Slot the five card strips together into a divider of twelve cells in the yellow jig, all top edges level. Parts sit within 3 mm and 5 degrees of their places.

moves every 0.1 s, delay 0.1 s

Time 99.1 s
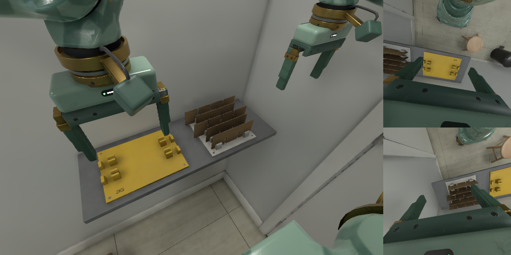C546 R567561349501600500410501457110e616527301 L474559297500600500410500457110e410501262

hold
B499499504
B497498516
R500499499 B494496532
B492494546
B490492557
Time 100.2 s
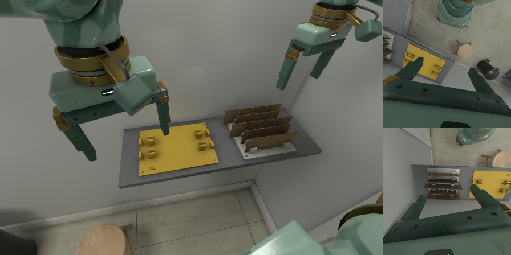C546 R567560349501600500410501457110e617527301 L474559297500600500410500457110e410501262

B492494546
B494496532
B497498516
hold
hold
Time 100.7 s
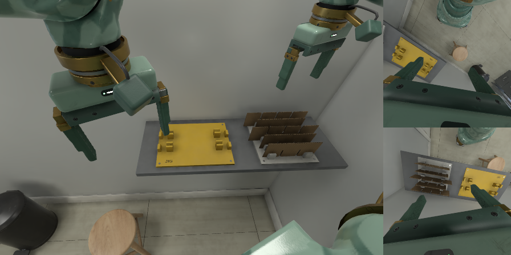C546 R567560349501600500410501457110e616527301 L474559297500600500410500457110e410501262

hold
hold
hold
R500500500500499500500
R500503501500497500500
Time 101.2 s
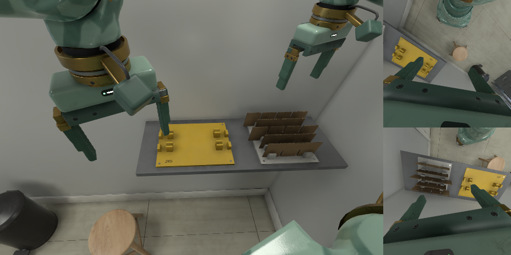C546 R567560349501600500410501456110e616527301 L474559297500600500410500457110e410501262

R501506503499494501500
R502510506499489502500
R503515508499485502500
R504519510499482502500
R506521511500480503500
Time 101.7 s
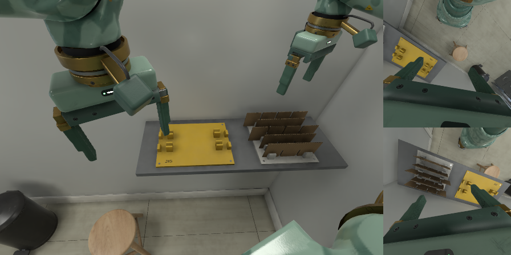C546 R568567353498600497422497437110e616529302 L474559297500600500410500457110e410501262

R508524511501478503500e503514500
R511526512501476502500e502515499 Le500501501
R515528512502475502500e504513498
R518528512502475501500e505510496
R520526510503475500500e504509496
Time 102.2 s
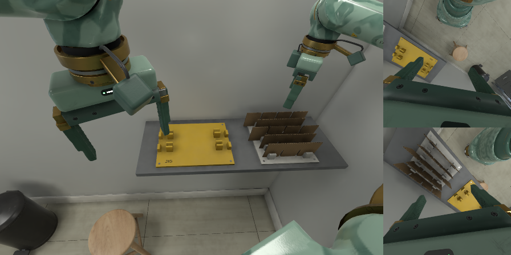C546 R575582359495600496457495410110e617535301 L474559297500600500410500457110e410502263

R521525509503476499500e504508495
R521523508503478499500e504507495
R520519506503481498500
R518515504502484498500
R515511503502488498500
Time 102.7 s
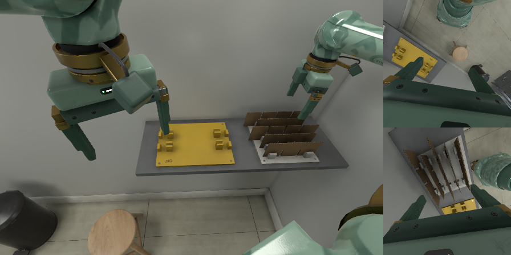C546 R587593363499600499497499400110e619538299 L474558297500600500410500457110e410501262

R510507502501492499500
R506503501501496499500
hold
hold
R499500499500500500500
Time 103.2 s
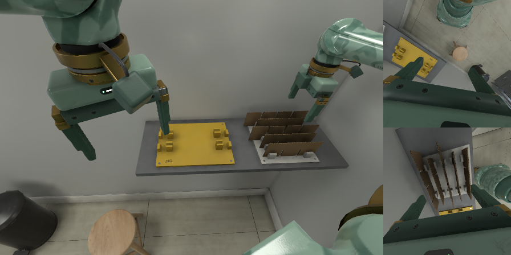C546 R589595363500600500503500400110e620539298 L474558297500600500410500457110e410501262

hold
R500503500500500500460
R499510500500500500460
R497520500500499500460
R495531500500499500460
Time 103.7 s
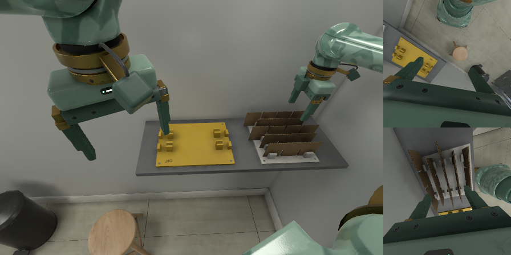C546 R588600364500600500503500400070e619539299 L474558297500600500410500457110e410501262

R496534500500499500460
R498526500
R499515500
R500506499
R500501499
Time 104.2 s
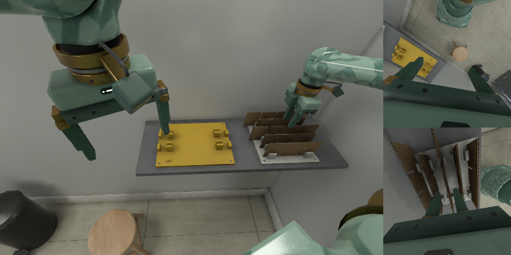C546 R587612364500600500504500400030e618540301 L474558297500600500410500457110e410501262

hold
hold
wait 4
R500505500
R500512500500501499500
R499518500
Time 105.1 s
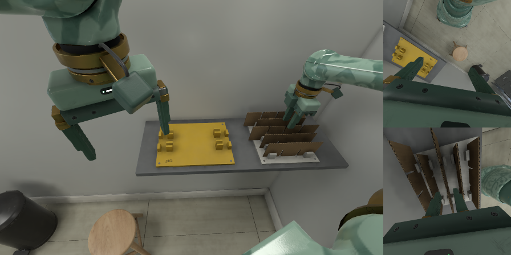C546 R587614364501600500504500400030e618540301 L474558297500600500410500457110e410501262

R499520500
R500518499
R500513499
R500506499
R500501500
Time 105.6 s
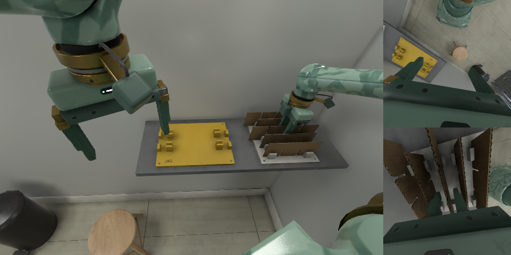C546 R587622364501600500504500400030e616540303 L474558297500600500410500457110e410501262

hold
R500499500500500500470
hold
hold
hold
hold
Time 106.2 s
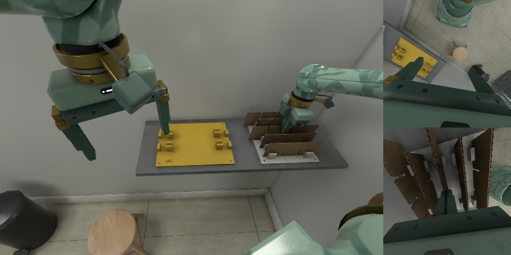C546 R587622364501600500504500400002e616540303 L474558297500600500410500457110e410501262

hold
R500490499
R500479499
R499466499
R494458499
R478458498
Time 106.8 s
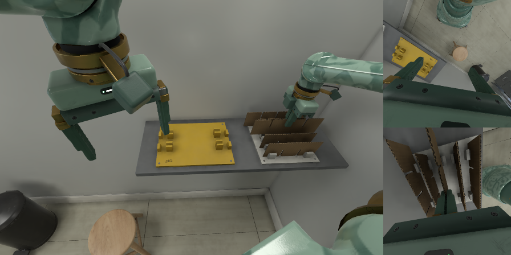C546 R586609364500600500503500400002e618540300 L474558297500600499410500457110e410501262

R461464497
R447476496
R440488494
R438495492
R438498490e472486528
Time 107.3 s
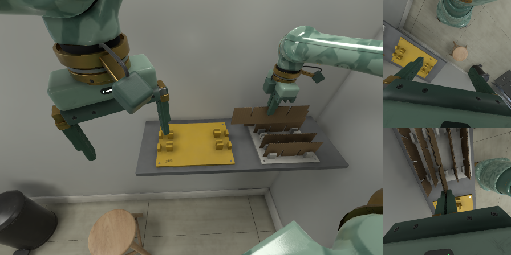C546 R558598361501600500503500400002e609534311 L474558297500600499410500457110e410501262

R438499489e467485527
R438499490e464487526
R438500489500499501500e460488526
R438501489
R438503489
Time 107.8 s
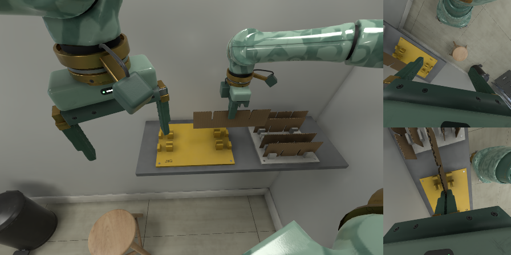C546 R525598356501600500504500400002e588527325 L474558297500600499410500457110e410501262

R440508489
R451517491500500502500
R465525494
R481525497
R494520499
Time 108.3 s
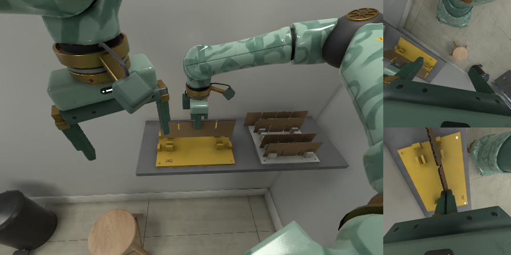C546 R503608352500600500504500400002e569530333 L474558297500600499410500457110e410501262

R500511500
hold
hold
hold
hold
R500507502500500499500
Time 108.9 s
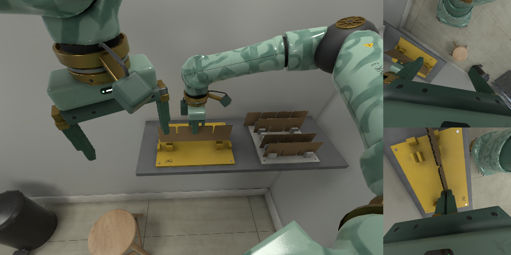C546 R502610352500600500504500400002e568532333 L474558297500600500410500457110e410501262

R499514503
R499519502
R500521500
R500518499
R500514500
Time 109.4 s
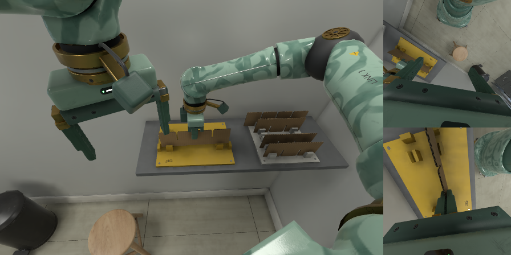C546 R502620353501600500504500400002e566538334 L474558297500600500410500457110e410501262

R500509500
hold
hold
hold
R500500500500500499514
hold
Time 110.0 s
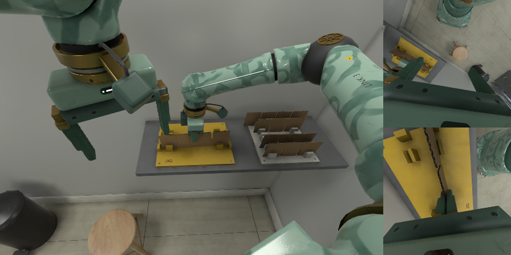C546 R502622353501600500504500400011e565539334 L474558297500600500410500457110e410501262

hold
hold
R501499499501500500514
hold
hold
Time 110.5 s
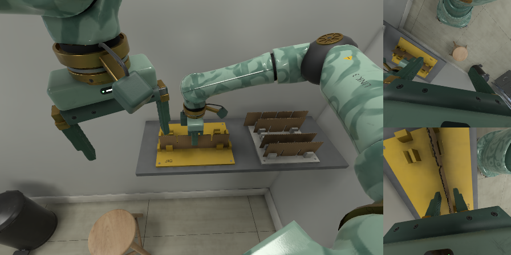C546 R502622353501600501504501400030e565539334 L474558297500600500410500457110e410501262

hold
R500494500
R500484500
R504472501e507482498
R512461504e514478496
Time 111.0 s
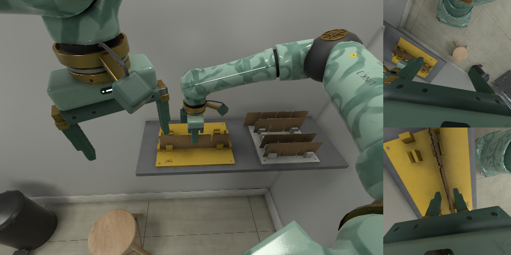C546 R504614354501600501504501400030e567535333 L474558297500600499410500457110e410501262

R527465509e528482492
R546483516e538493489
R559496521499500500500
R563501522
R562500522
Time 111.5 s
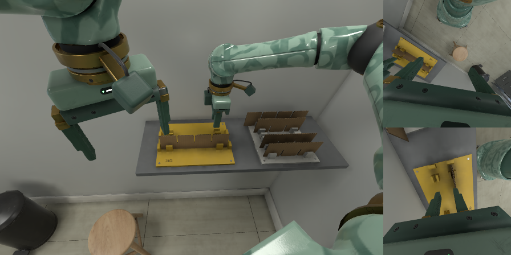C546 R530607363500600500504500400030e587532327 L474558297500600499410500457110e410501262

R562500521
R561500521
R561501522
R561501522e519502486
R562501522
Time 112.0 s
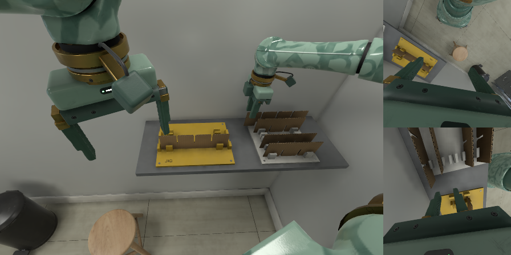C546 R560608374501600499504499400030e602536317 L474558297500600500410500457110e410501262

R559501521
R556503520
R543506516501500499500
R524510509
R509509504
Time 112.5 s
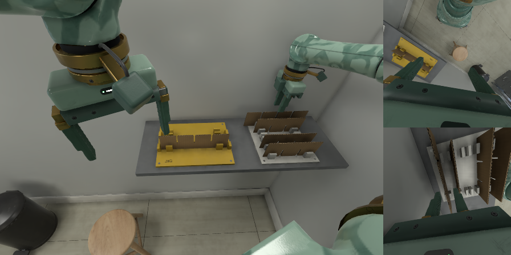C546 R585611382501600499504499400030e605538315 L474558297500600500410500457110e410501262

R502504501
hold
hold
R501506502
R502514504
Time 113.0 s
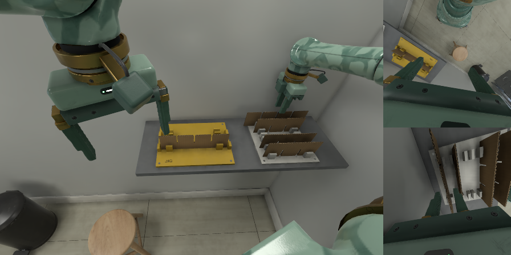C546 R586613383501600500504500400030e604539316 L474558297500600500410500457110e410501262

R501520503
R500522500
R500519499501500500500
R500514500
R500507500
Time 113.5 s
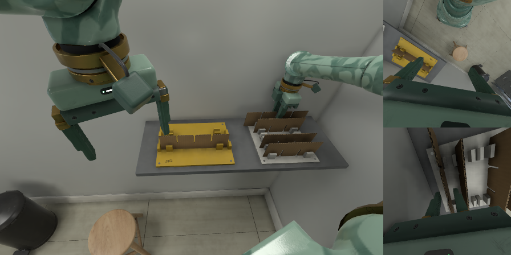C546 R587623384501600500504500400030e602543318 L474558297500600500410500457110e410501262

hold
hold
R500499499500500500470
hold
hold
hold
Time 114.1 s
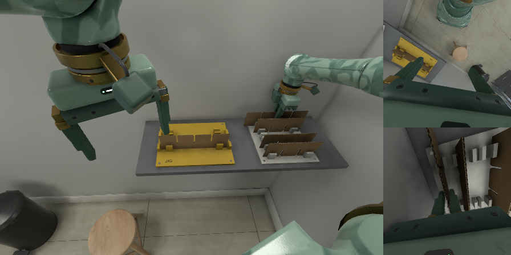C546 R587624384501600500504500400003e602543318 L474558297500600500410500457110e410501262

hold
hold
R500490501
R500478501
R499465500e507486495
R493456500e507483494
